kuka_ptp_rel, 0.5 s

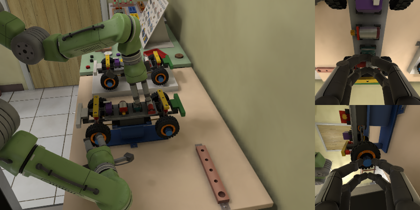R joints 15 -16 55 19 116 -138 102, 334 -45 93, -24 95 -19, 6 -18 -98, 16, tips 19 -16 146, 18 17 147, -18 6 143, -18 -6 143. L joints -19 -13 58 65 40 -125 -30, 507 71 165, 17 1 -98, 1 100 1, 0, tips 18 3 145, 18 -6 145, -18 -5 145, -18 4 146. Torso joints 817. Base. Camera 431 -670 670, 14 80 -58, 99 -17 0

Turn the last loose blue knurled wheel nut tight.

R: PTP_REL {A1 0.17, A2 -0.22, A3 0.68, A4 -0.65, A5 0.00, A6 -0.02, A7 2.13}
R: GRIP(1.8)
